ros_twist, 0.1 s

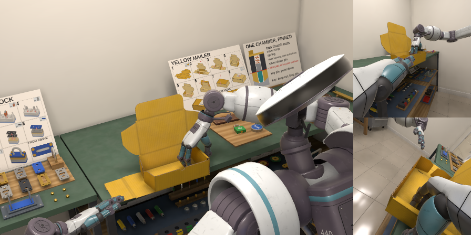R 715 -41 909, -1 -11 -99, 0 99 -11, 57, tips 21 20 153, 29 97 155, 5 97 154. L 538 396 870, -20 -62 -76, -64 67 -38, 35, tips 73 -128 92, 38 -177 119, 6 -190 126. Base. Camera -561 690 1849, 80 -40 -45, -47 -88 -5

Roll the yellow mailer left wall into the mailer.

right_twist: {linear: {x: -0.015, y: 0.048, z: -0.007}, angular: {x: 0.02, y: 0.00, z: -0.20}}
right_gripper: {position: 0.056}
right_thumb: {thumb_x: 0.000, thumb_y: 0.000, thumb_z: 0.000}
right_index: {index_x: 0.000, index_y: 0.000, index_z: 0.000}
right_middle: {middle_x: 0.000, middle_y: 0.000, middle_z: 0.000}
left_twist: {linear: {x: 0.020, y: -0.055, z: -0.195}, angular: {x: -0.27, y: -0.21, z: 0.06}}
left_gripper: {position: 0.036}
left_thumb: {thumb_x: -0.009, thumb_y: 0.000, thumb_z: -0.002}
left_index: {index_x: 0.000, index_y: 0.000, index_z: 0.000}
left_middle: {middle_x: 0.000, middle_y: 0.000, middle_z: 0.000}
cmd_vel: {linear: {x: 0.000, y: 0.000}, angular: {z: 0.00}}
